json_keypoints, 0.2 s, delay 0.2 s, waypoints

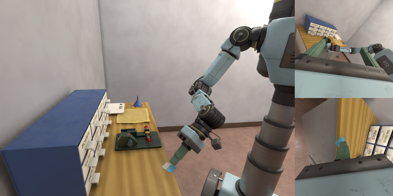R 549 -303 848, 66 -32 -68, 65 -21 73, 0. L 494 111 1247, -5 -100 -7, -92 1 39, 110. Camera 929 -132 1226, -75 -58 -33, -61 79 1
{"right": {"points": [469.3, -264.0, 929.2, 542.2, -300.4, 840.5, 555.2, -304.7, 855.2]}, "left": {"points": [499.2, 231.0, 1255.6, 433.9, 112.4, 1272.7, 553.5, 110.4, 1221.7]}}

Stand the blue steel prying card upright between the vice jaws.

{"right": {"points": [443.1, -219.3, 887.2, 523.1, -284.5, 822.5, 538.0, -291.2, 861.2]}, "left": {"points": [499.5, 231.1, 1255.4, 434.3, 112.4, 1272.6, 553.8, 110.5, 1221.5]}}
